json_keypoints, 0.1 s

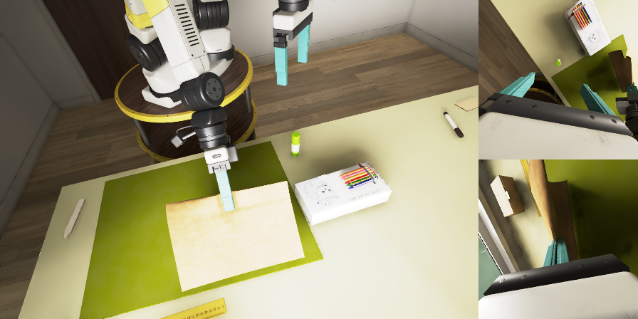R 546 -450 144, 38 -40 -84, -59 59 -55, 2. L 548 -110 315, 0 0 -100, 0 -100 0, 110. Camera 820 -700 663, -46 53 -72, 83 54 -13
{"right": {"points": [501.0, -402.4, 244.3, 552.8, -456.7, 150.0, 540.0, -443.8, 138.0]}, "left": {"points": [548.1, -110.5, 435.1, 547.8, -175.3, 315.0, 547.8, -45.3, 315.2]}}

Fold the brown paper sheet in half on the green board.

{"right": {"points": [484.1, -384.9, 221.2, 543.2, -444.1, 134.6, 532.2, -433.1, 121.9]}, "left": {"points": [548.0, -110.4, 435.1, 547.9, -175.2, 315.1, 547.8, -45.2, 315.2]}}
